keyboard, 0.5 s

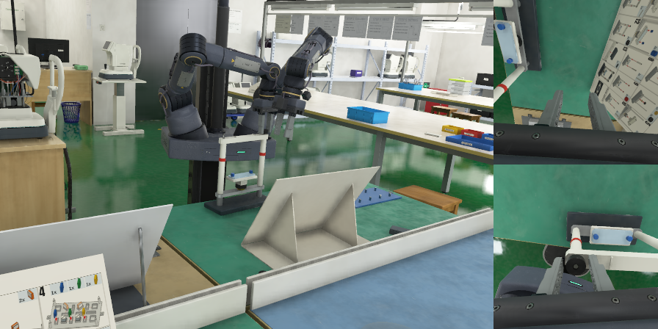R 96 343 1789, 0 100 0, -66 0 -75, 36. L 143 306 1570, -16 98 -14, 65 0 -76, 36. Base. Camera 1389, 2 26 96, 100 -7 0

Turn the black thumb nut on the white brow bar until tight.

R> q51 x36
